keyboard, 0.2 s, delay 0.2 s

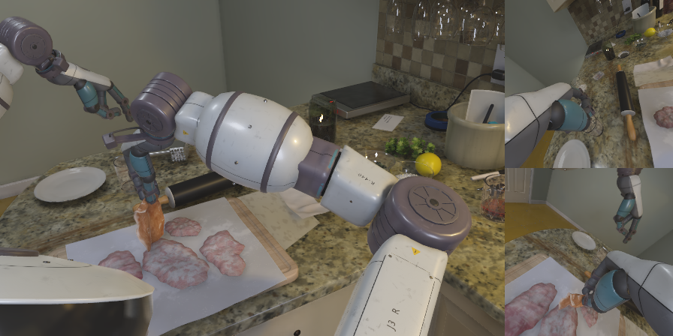R -247 469 794, 0 100 1, -54 -1 84, 0, tips 22 48 154, 30 67 156, 5 62 155. L -388 392 985, -2 100 -1, -53 -2 -85, 0, tips 44 -96 117, 40 -136 150, 7 -49 80. Camera 636, -3 47 88, 100 6 0

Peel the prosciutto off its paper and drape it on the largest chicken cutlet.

R> d11 f14 s12 L> a1
